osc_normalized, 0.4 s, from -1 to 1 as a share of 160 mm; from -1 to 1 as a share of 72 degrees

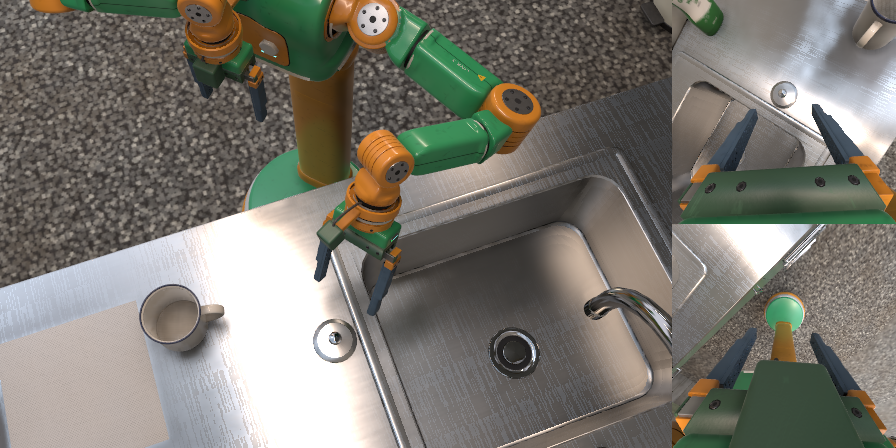R 227 27 1082, 0 0 -100, 0 -100 0, 80. L 396 294 1025, 49 3 -87, -16 -98 -12, 80. Camera 626 392 1925, -32 -16 -93, -44 90 0

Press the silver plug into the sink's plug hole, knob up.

[0.000, 0.000, 0.000, 0.000, 0.000, 0.000, -1.00, 0.120, -0.033, -0.011, -0.084, -0.047, 0.174, -1.00]
